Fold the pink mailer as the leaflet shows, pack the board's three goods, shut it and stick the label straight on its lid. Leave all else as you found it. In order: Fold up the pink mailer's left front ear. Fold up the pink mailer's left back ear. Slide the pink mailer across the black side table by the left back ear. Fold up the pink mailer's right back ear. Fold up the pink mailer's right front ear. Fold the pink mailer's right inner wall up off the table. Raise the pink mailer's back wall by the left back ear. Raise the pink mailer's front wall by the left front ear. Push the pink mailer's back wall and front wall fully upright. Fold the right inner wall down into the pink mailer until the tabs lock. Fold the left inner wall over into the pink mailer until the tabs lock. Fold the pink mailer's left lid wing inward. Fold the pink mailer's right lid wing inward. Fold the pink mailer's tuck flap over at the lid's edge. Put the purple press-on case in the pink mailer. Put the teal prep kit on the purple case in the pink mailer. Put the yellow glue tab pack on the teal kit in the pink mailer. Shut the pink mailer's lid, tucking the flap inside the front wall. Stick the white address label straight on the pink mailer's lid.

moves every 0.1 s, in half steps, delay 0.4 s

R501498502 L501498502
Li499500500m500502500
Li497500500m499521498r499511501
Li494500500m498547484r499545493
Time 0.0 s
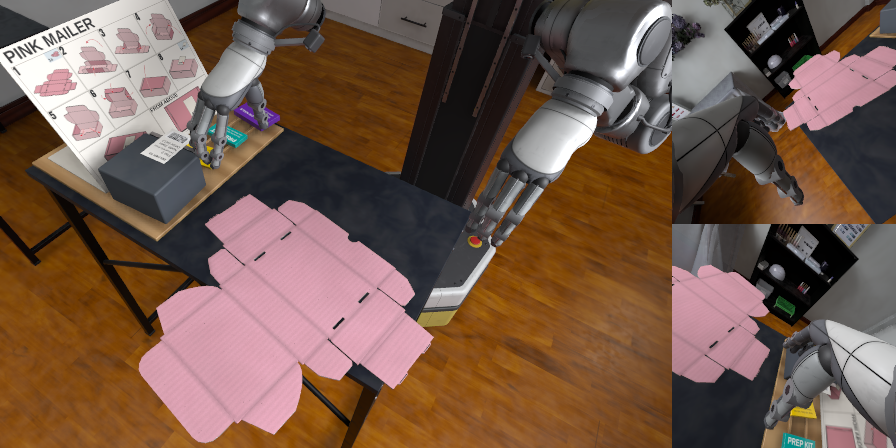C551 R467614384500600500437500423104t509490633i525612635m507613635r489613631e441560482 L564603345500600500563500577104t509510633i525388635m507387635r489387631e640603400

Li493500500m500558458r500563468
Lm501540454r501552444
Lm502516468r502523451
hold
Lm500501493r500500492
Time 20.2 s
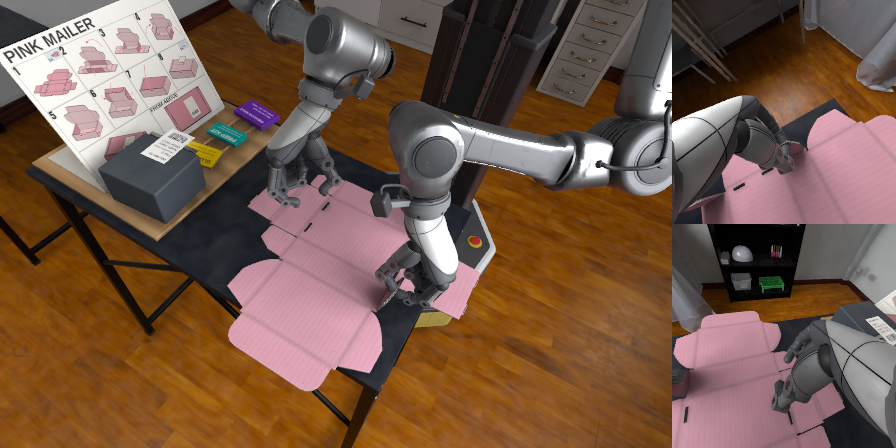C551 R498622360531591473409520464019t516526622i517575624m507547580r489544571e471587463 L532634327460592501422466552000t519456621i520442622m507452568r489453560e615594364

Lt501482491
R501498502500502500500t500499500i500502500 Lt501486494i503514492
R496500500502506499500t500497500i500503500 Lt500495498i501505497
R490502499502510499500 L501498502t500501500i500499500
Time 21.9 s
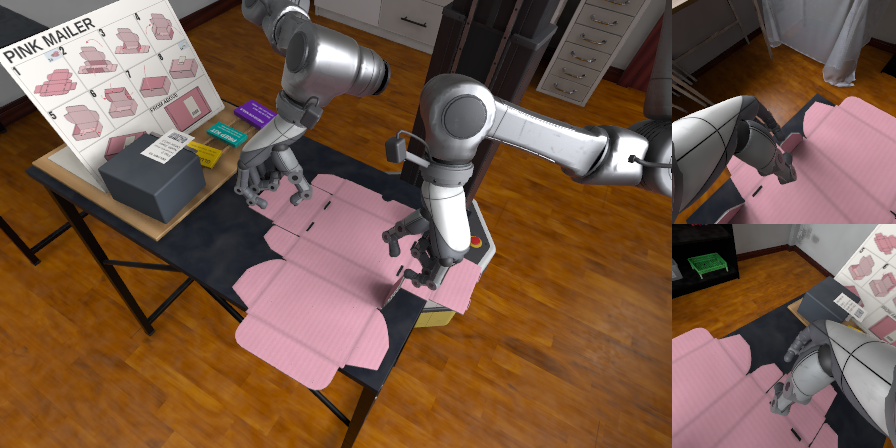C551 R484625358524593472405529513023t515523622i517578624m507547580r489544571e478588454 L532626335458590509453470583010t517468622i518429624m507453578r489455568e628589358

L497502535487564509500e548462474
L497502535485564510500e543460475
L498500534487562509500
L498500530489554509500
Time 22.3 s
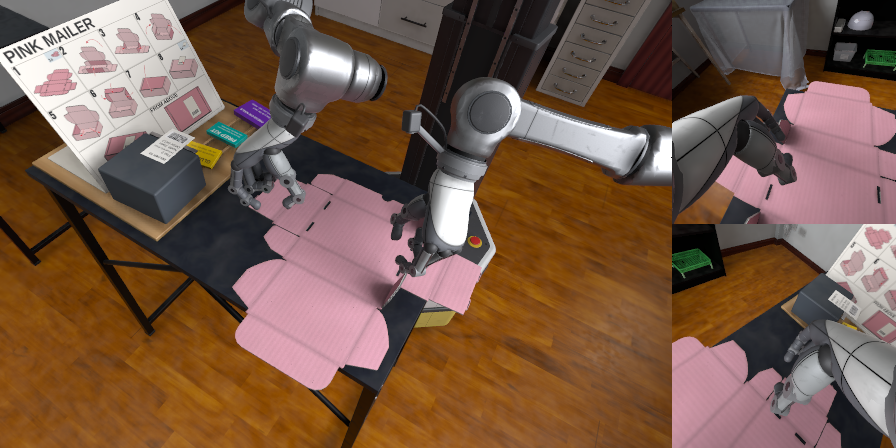C551 R483626358523593472406528518023t515523622i517578624m507547580r489544571e479588453 L532627342460590519495477597011t516469622i518429624m507453580r489457571e640582353

L496500524491544508500
L498500515496526505500
L499498506498510501500
hold
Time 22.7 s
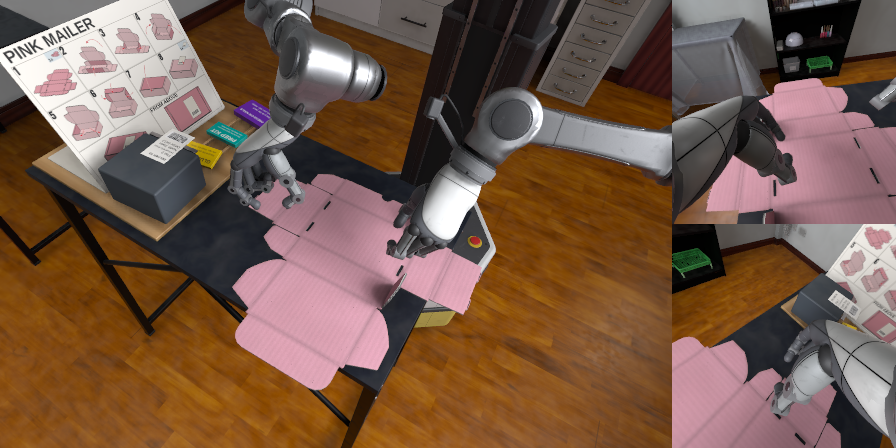C551 R483626358523593472406529518023t515523622i517578624m507547580r489544571e479588453 L531627349466590526538488592012t516469622i518429624m507453580r489457571e647575349

hold
hold
hold
L500498504
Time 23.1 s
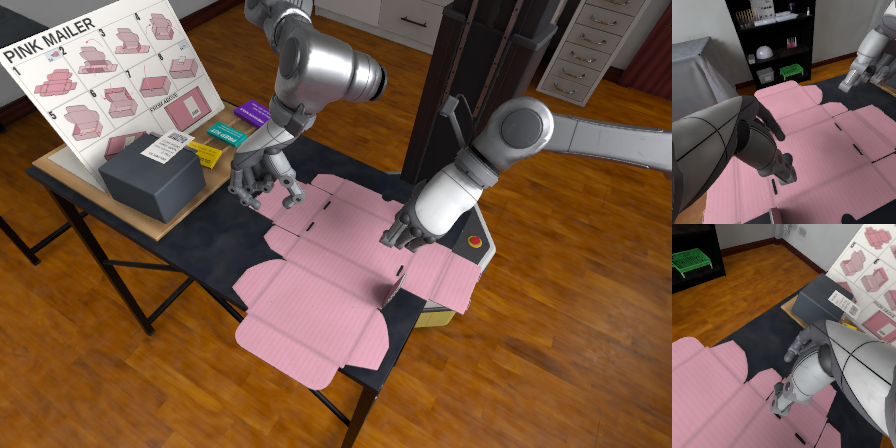C551 R483626358523593472406529518023t515523622i517578624m507547580r489544571e479588453 L531627351468590529553492585012t516469622i518429624m507453580r489457571e649573347

hold
L500496504
hold
L499498503
hold
L498498501
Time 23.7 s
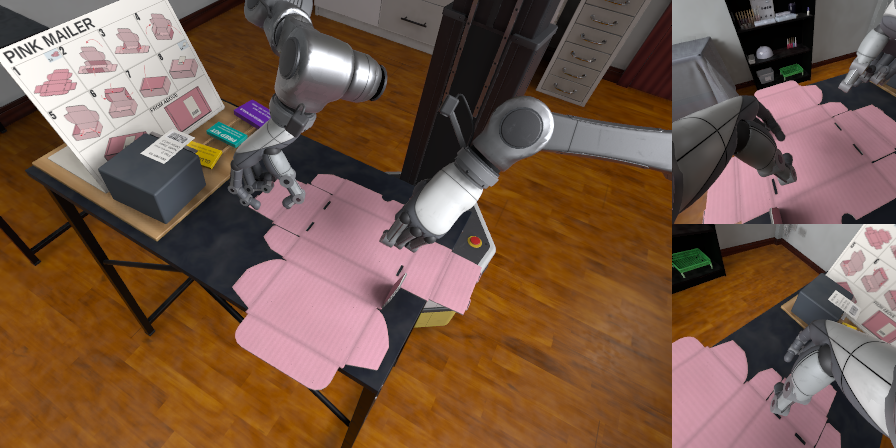C551 R483626358523593472406529518023t515523622i517578624m507547580r489544571e479588453 L531627352468590529553492585012t516469622i518429624m507453580r489457571e649573347

R497498502 L496498500 B499500501
R493498500 L492498498 B497500502
R489498498500502500500 L489498498500502500500 B495500502
R489498498 L488498496 B493500503
R486498497 L484498494 B492500504
R481498496500502500500 L480498491500502500500e479496485 B491500505
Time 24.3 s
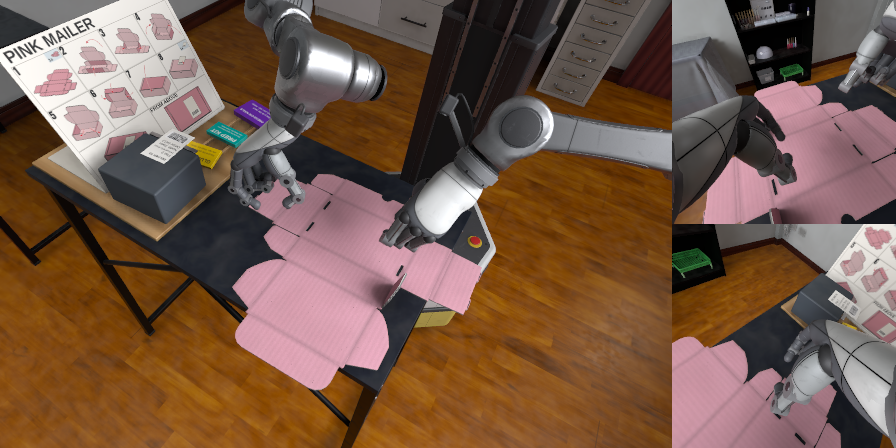C551 R483626358523593472406529518023t515523622i517578624m507547580r489544571e479588453 L531627352468590529552492585012t516469622i518429624m507453580r489457571e649573348

R475498494 L476498489e475494483 B489500506
R474498492498504501500 L474498488500502500500 B488500507
R474496492 L471496487498502501500 B487499507
R471496492500504500500 L470496485498504501500 B486499507
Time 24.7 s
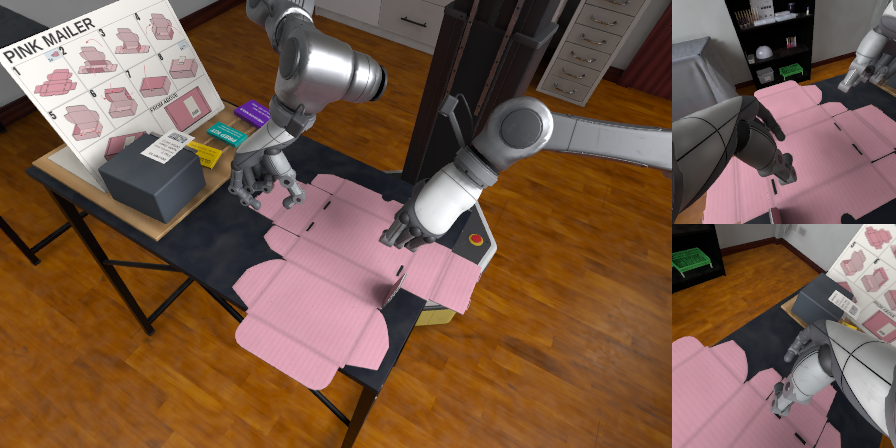C551 R483626358523593472406529518023t515523622i517578624m507547580r489544571e480587453 L531627352468590529553492585012t516469622i518429624m507453580r489457571e649573349

R466498490 L467498485 B484500508
R466498490500504500500e484484489 L468498484500504500500 B484500508
R466498490498504501500 L467498482 B483500509
R465498488498504501500 L464498482500504500500 B483500509
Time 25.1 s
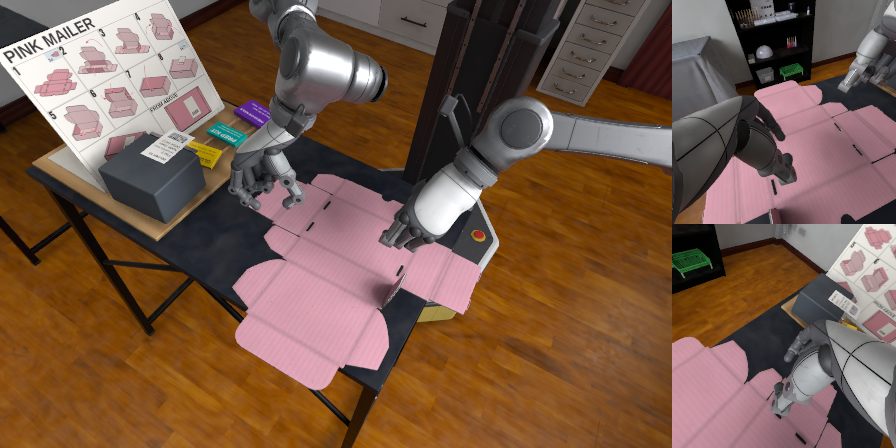C551 R483626358523593472406528518023t515523622i517578624m507547580r489544571e482586454 L531627352467590529553492585012t516469622i518429624m507453580r489457571e649572352

R465500490 L462498482 B482500509
R465498490500504500500 L462496482498504501500e461492483 B482499509
R465496490 L464498481498504501500e461490483 B482499509
R465496490498504501500 L463496482 B483500509
